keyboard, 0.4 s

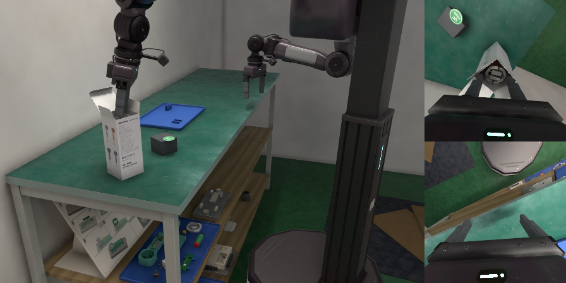R 180 412 1572, 0 100 0, -62 0 -79, 110. L -236 286 938, -21 98 -1, 4 0 -100, 54. Base. Camera 473, 0 38 93, 100 0 0

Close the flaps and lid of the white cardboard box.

L> a1 r10
